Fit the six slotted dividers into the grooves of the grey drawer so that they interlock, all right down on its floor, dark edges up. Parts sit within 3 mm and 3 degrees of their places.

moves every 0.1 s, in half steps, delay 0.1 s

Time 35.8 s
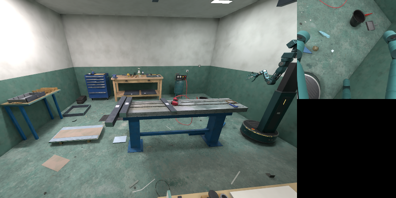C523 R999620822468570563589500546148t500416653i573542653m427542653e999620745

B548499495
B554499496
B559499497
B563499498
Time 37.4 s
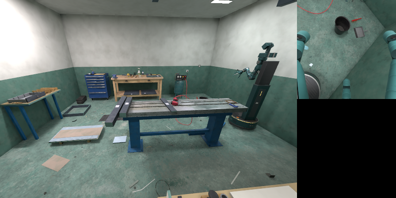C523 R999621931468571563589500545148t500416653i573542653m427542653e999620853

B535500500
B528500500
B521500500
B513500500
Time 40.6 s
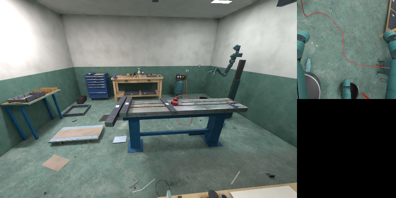C523 R893620944430571494491500600148t500416653i573542653m427542653e976620943

B550504568
B548504566
B545504562
B542503556
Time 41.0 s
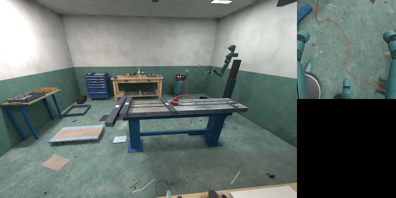C523 R871620925432571479470500595148t500416653i573542653m427542653e953620942

B539503551
B535503546
B531502540
R502498501 B526502532
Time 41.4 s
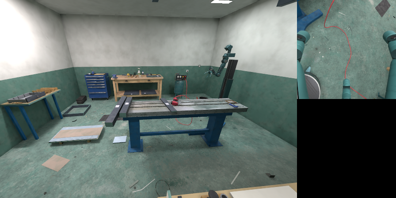C523 R857621907437571468455500589148t500416653i573542653m427542653e936620938

B522501527
B518501521
B514501516
R501500503 B509501510
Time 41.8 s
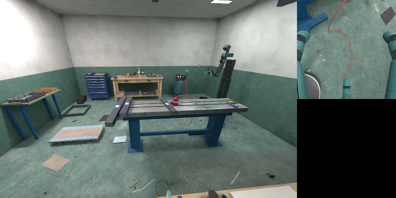C523 R851620897440571463447500585148t500416653i573542653m427542653e928620935

B504501505
hold
hold
hold
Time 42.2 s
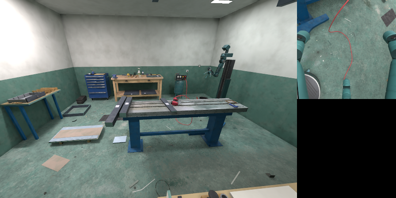C523 R849620896440571462447500585148t500416653i573542653m427542653e927620935

hold
hold
hold
hold
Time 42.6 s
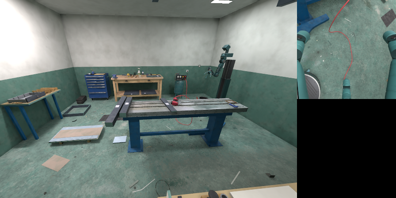C523 R850620896440571462446500584148t500416653i573542653m427542653e927620935

hold
B501500501
B507500507
B514500514
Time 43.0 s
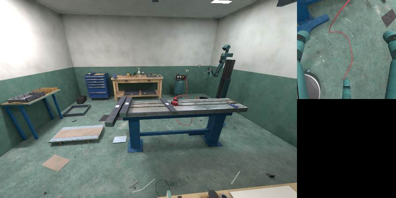C523 R850620895440571462446500584148t500416653i573542653m427542653e926620934

B514500512
B508500501
B503500497
B504500499
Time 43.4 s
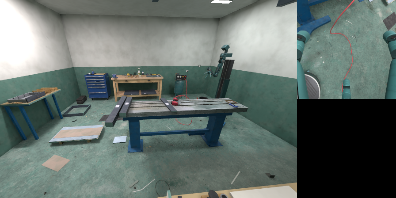C523 R845621891442571460443500582148t500416653i573542653m427542653e921620933

B508500502
B512500501
B516500499
B519500497
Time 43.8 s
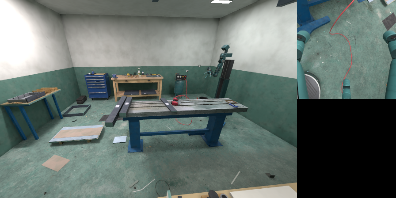C523 R844620890441570460443500582148t500416653i573542653m427542653e917620932

B522500496
B525500496
B529499495
B532499494
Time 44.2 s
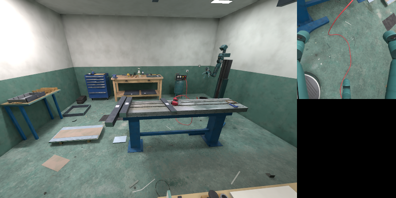C523 R833620889442571459442500582148t500416653i573542653m427542653e906620931

B535499495
B538499496
B541499496
B543499497
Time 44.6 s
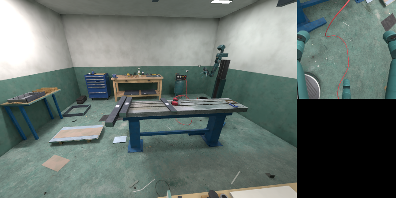C523 R816620888442571460443500582148t500416653i573542653m427542653e889620930

B546499498
B548499499
B551499499
B554499500
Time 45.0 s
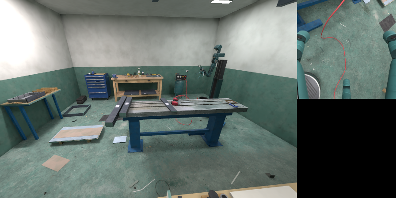C523 R796620887442571460443500582148t500416653i573542653m427542653e868620928

B557499501
B558499502
B560499502
B562499502
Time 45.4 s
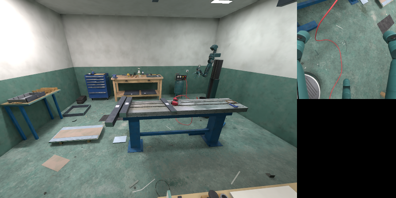C523 R771620885442571460444500583148t500416653i573542653m427542653e843620927

B565499502
B566500503
B567500503
B569500501
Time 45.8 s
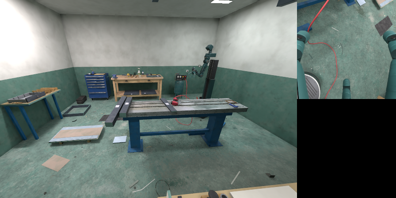C523 R742620883442571460443500582148t500416653i573542653m427542653e814620924

B571500500
B572500500
B572500500
B573500500
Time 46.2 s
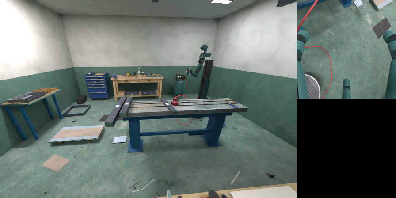C523 R711620880442571460443500582148t500416653i573542653m427542653e782620922

B574500500
B575500500
B575500501
B576500501
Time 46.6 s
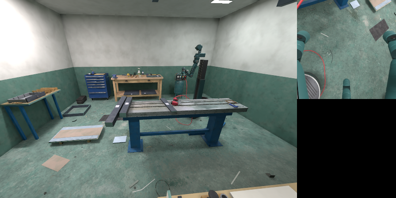C523 R678620878442571460443500582148t500416653i573542653m427542653e750620919

B576500500
B576500500
B575500500
B575500500
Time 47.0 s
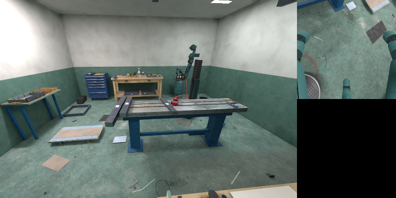C523 R645620875442571460443500582148t500416653i573542653m427542653e716620916

B575500500
B574500500
B574500500
B573500500
